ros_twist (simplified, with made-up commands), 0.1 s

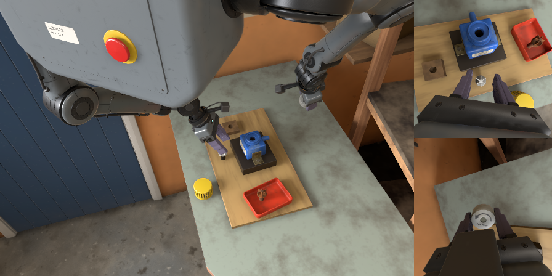R 540 -178 158, 45 6 -89, -69 -61 -39, 50. L 307 26 93, 14 -47 -87, -96 -28 0, 46. Base. Camera -368 -335 998, 56 35 -75, 44 -89 -9

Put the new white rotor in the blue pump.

right_twist: {linear: {x: 0.000, y: 0.000, z: 0.000}, angular: {x: 0.00, y: 0.00, z: 0.00}}
right_gripper: {position: 0.039}
left_twist: {linear: {x: 0.000, y: 0.000, z: -0.035}, angular: {x: 0.00, y: 0.00, z: 0.00}}
left_gripper: {position: 0.046}
cmd_vel: {linear: {x: 0.000, y: 0.000}, angular: {z: 0.00}}
